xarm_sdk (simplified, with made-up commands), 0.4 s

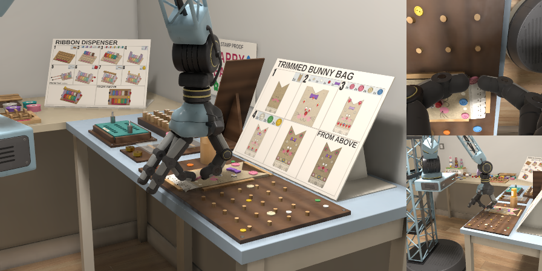R 520 -165 37, 1 1 -100, -96 30 -1, 11, tips 0 -19 158, 30 117 164, 0 15 160, -30 117 164. Base. Camera -202 -1001 426, 64 72 -26, 75 -66 0
arm.set_servo_cartesian([520.0, -165.4, 36.8, -179.5, 0.6, -107.2])
arm.set_gripper_position(59)
arm.move_thumb(0.0, -19.1, 157.6)
arm.move_index(30.3, 116.6, 163.6)
arm.move_middle(0.0, 14.9, 160.0)
arm.move_ring(-30.3, 116.7, 163.6)
base.move(0.0, 0.0, 0.0)

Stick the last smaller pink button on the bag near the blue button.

arm.set_servo_cartesian([522.3, -176.5, 14.2, -179.1, 0.4, -97.2])
arm.set_gripper_position(44)
arm.move_thumb(0.0, -18.2, 157.5)
arm.move_index(30.3, 116.7, 163.2)
arm.move_middle(0.0, 13.7, 159.3)
arm.move_ring(-30.3, 116.8, 163.2)
base.move(-0.2, 0.0, 0.0)
